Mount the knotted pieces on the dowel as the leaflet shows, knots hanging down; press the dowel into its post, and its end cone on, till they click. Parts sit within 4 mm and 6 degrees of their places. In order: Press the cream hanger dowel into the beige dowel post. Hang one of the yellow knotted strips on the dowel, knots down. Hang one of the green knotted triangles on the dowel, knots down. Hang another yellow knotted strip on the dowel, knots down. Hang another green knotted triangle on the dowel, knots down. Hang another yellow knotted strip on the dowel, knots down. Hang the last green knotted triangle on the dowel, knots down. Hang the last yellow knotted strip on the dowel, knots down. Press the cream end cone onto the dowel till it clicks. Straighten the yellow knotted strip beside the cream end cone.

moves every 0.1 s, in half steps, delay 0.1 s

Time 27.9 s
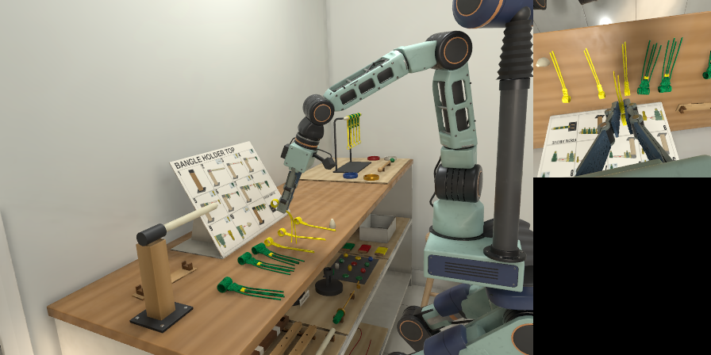C512 R505570507456587520464503407011e617478505

R431482452522508550500
R425494445522508550500
R423500444522506550500e476538375
R422498442522504552500e479560346
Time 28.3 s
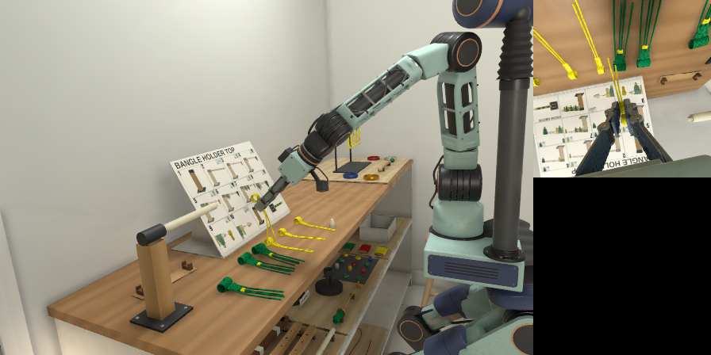C512 R489568496430562536457504410011e614483487

R423496440522506552500e478584335
R430496439521506550500e477602341
R443498444516504539500
R462500452513502527500
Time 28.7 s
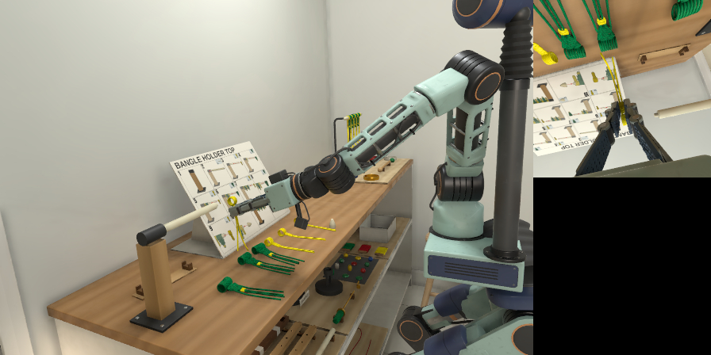C512 R474567481415528545453500412011e609501456

R481500477507500514500
R492500492502500505500
R499500502
hold
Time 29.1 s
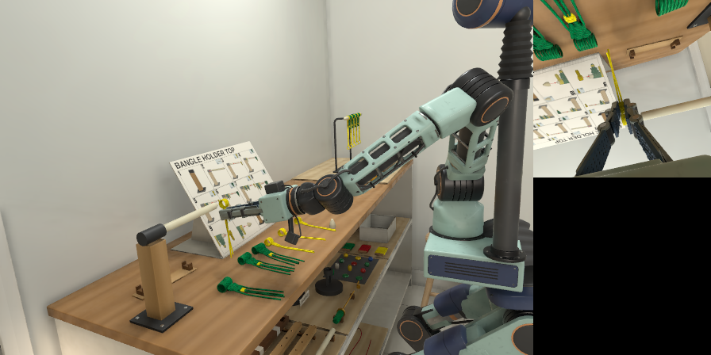C512 R473567479414523546453500412011e608506451

hold
hold
hold
R499500502
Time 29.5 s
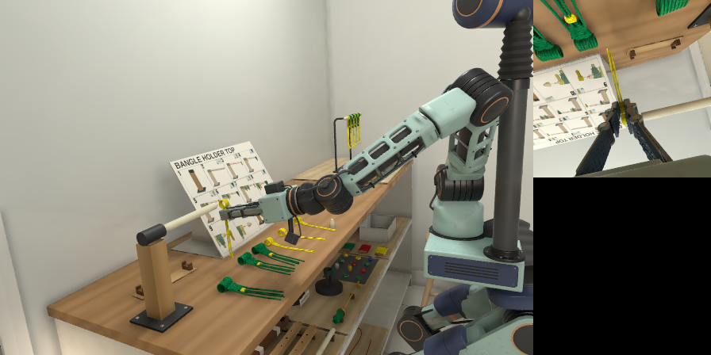C512 R473567479414523546452500412011e608507451

hold
R499498502
hold
hold
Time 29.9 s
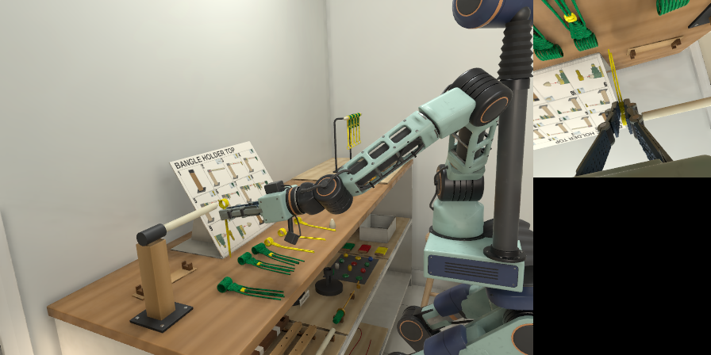C512 R472567480414523546452500412011e608506451

hold
hold
hold
hold
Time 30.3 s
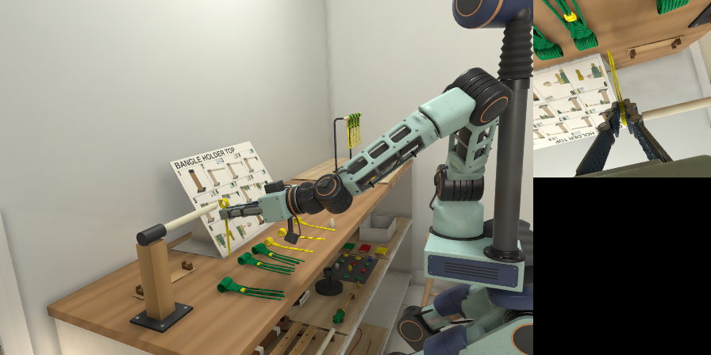C512 R472567480414523546452500412011e608506451

hold
hold
R499500497
R492498484
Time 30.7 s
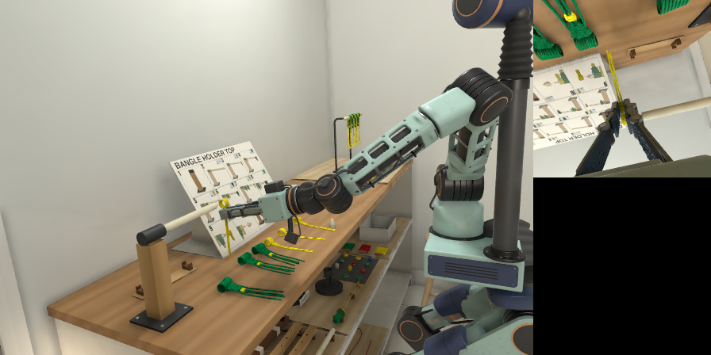C512 R472567479414523546452500412011e608506451

R482496471
R480496466
R483498469
R484500472
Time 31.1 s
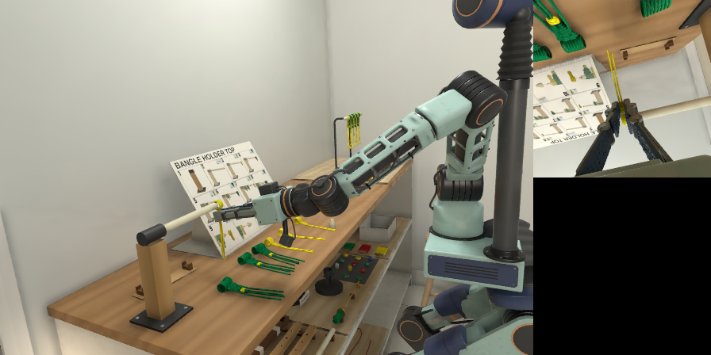C512 R469566473415523547452500412011e604508451

R481500468500498500500
R475500455
R467500439
R462502430
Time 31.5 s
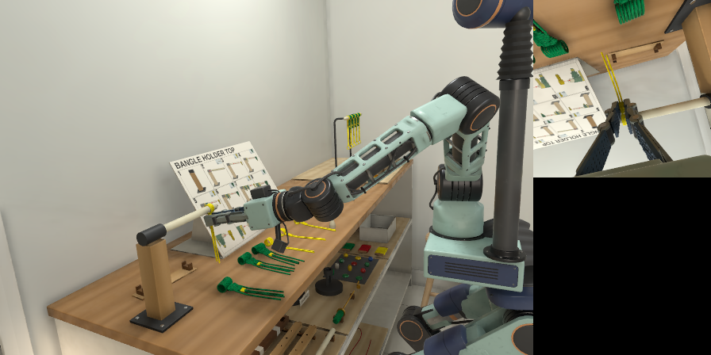C512 R462566461415523547452500412011e600512450

R459502427
R459500427
R461500427
R467502439
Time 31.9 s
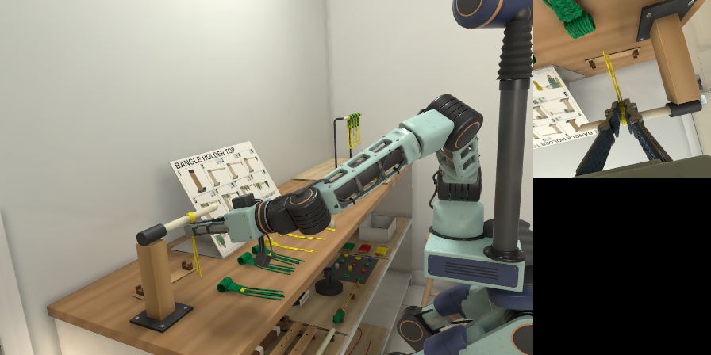C512 R455566448415523547452500412011e590520448

R472504452
R479504463
R484506470
R488506478
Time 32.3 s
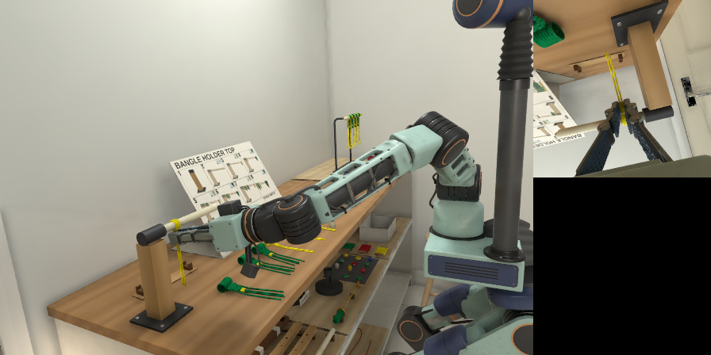C512 R450565439414523547452500412011e584528447

R490506483
hold
hold
hold
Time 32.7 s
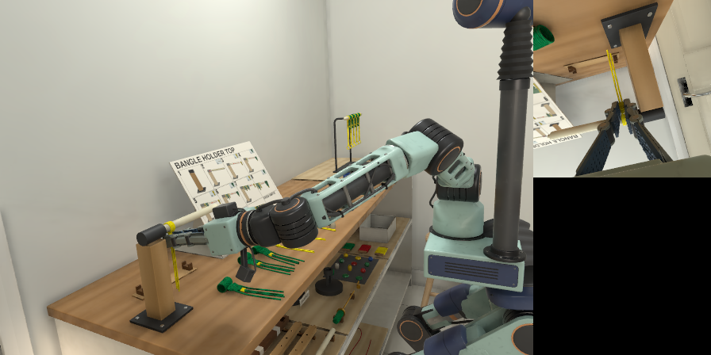C512 R449565437414523546452500412011e583530447

hold
R498506499499500497511
hold
hold
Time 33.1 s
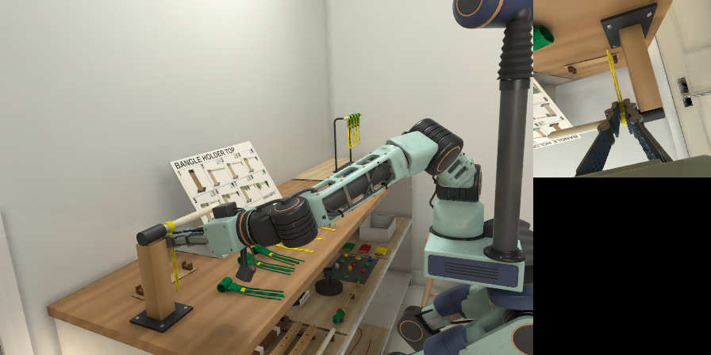C512 R449566436414524546452500412017e582530447

hold
R502498501
R502500501
R503498503
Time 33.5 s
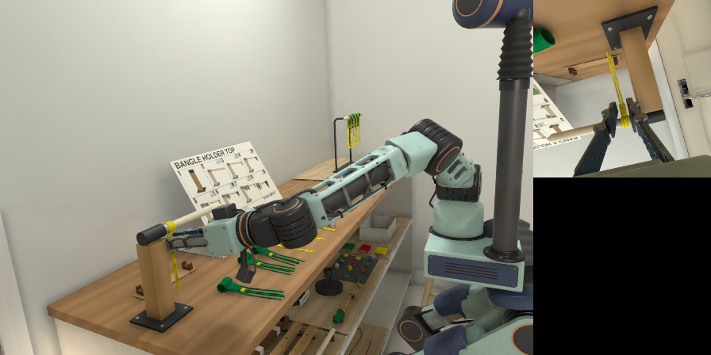C512 R449566437414524546453500412022e583529447

R512496498
R528492485
R549488477499500497500
R566484477496500494500
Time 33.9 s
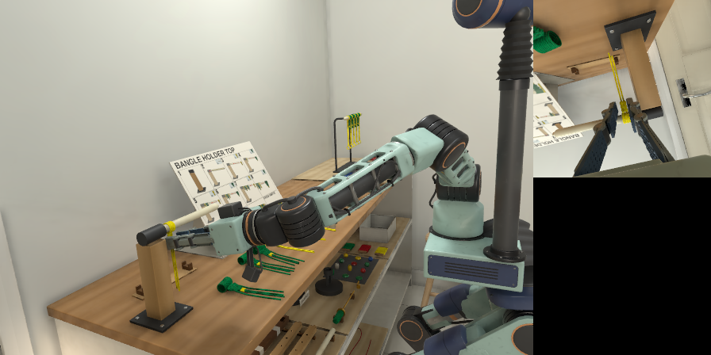C512 R455565434414524546453500412022e587526446

R564488503489502480500
R549502538480502466500
R533508566475504455500
R530512569474502452500
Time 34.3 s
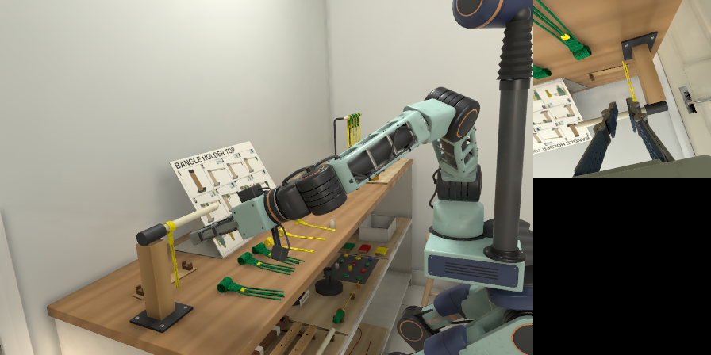C512 R466564440423547542452500412022e592510456

R528512568472502452500
R529510571472502452500
R527510570472502452500
R529510571472502452500
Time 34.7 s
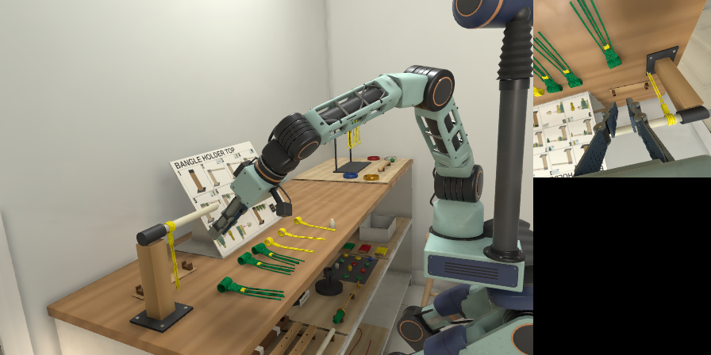C512 R473567455445577531451500413022e587498474

R529510571472502452500
R529510566472502452500
R528514568472502452500
R528522568472502452500
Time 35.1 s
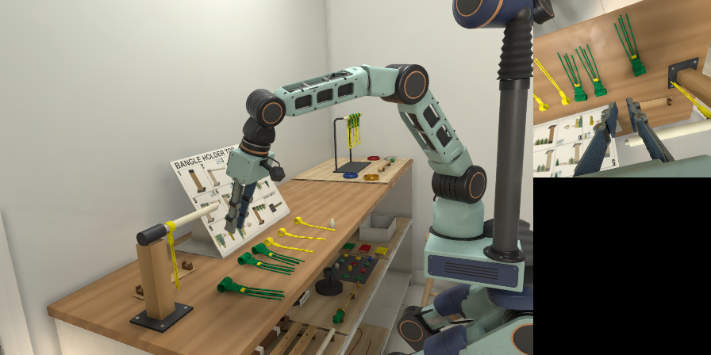C512 R479569469476596514450500413022e578498489

R525542560476502460500
R519572547481502468500
R512580529489500480500
R504570512
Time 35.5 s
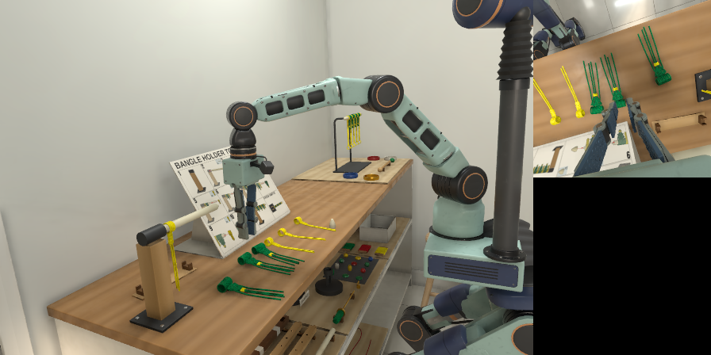C512 R483584480500600500449500414022e569503497

R502542501
R500518500
R500502500
hold
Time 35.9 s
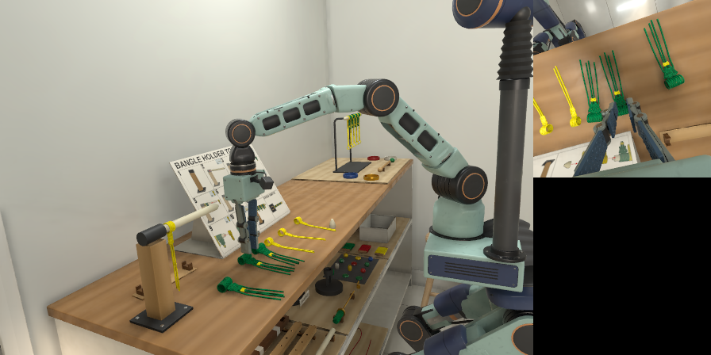C512 R483587479500600500449500414022e568504497

hold
R501500503500502500521
R511498520500506500500
R521496537500512500500
R532494554500516500500
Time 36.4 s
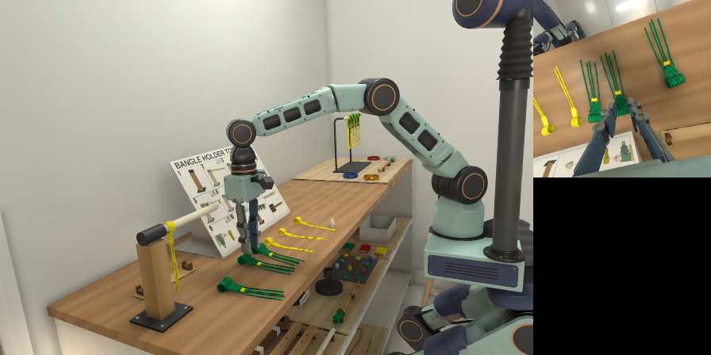C512 R486587483499600500445500416042e571501499

R537496561501518498500
R533496555500516500500
R525498539498512499500
R513498521
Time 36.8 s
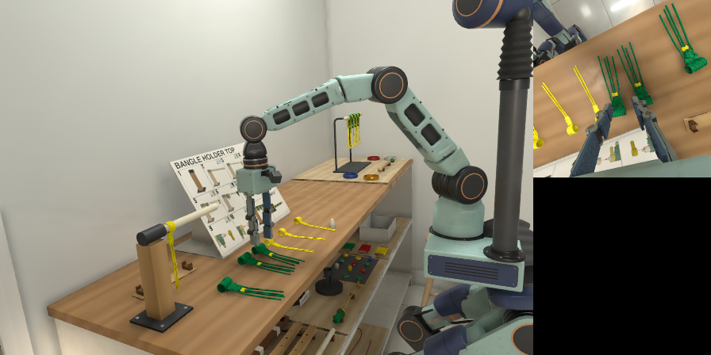C512 R492586494499600500437499422043e577495503

R504500506501502498500
hold
hold
hold
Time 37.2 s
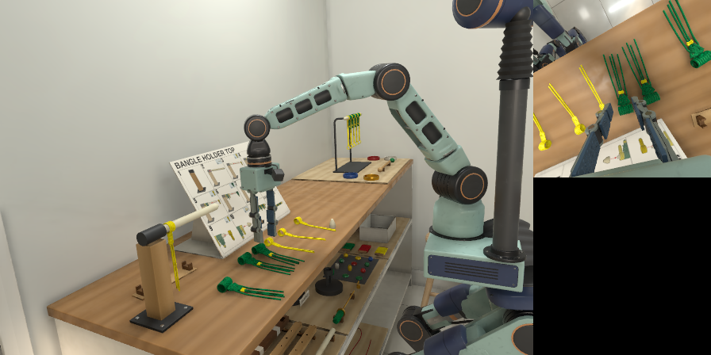C512 R493586495500600500435500424043e577495504

R501518498
R501536498
R501544498
R501540498
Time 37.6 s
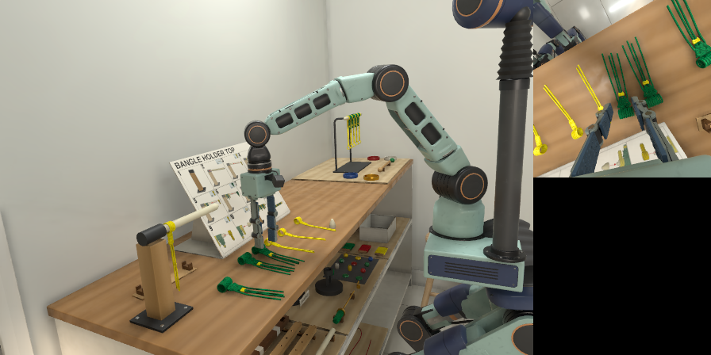C512 R493593495500600500435500424043e576496503

R500532500
R500522500
R500510500
hold
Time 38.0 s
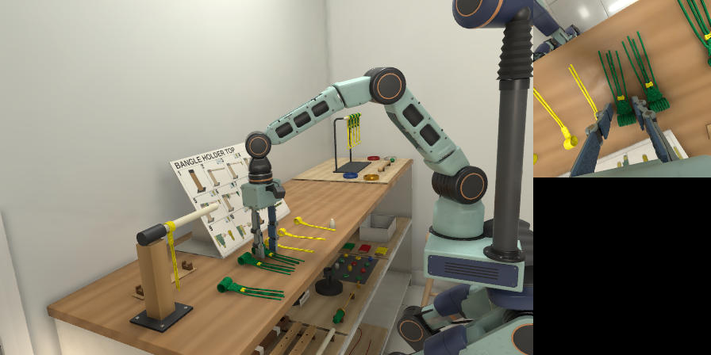C512 R493598495500600500436500424043e574497503

hold
R500500500500500500460
R500500500500500500460
R500500500500500500460
hold
